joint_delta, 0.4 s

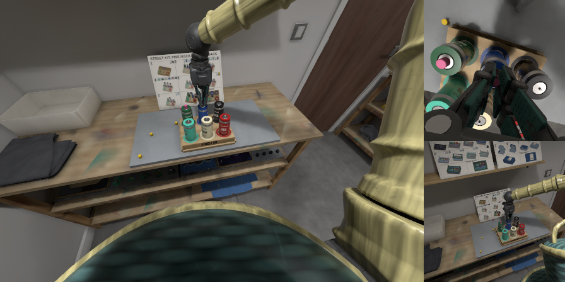R joints 139 14 45 103 -43 -61 45, 692 20 1010, 1 0 -100, 18 -98 0, 9. Torso joints 535. Camera 128 -3 1379, 65 -2 -76, -4 -100 0

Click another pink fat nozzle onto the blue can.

R491499498503491509505491
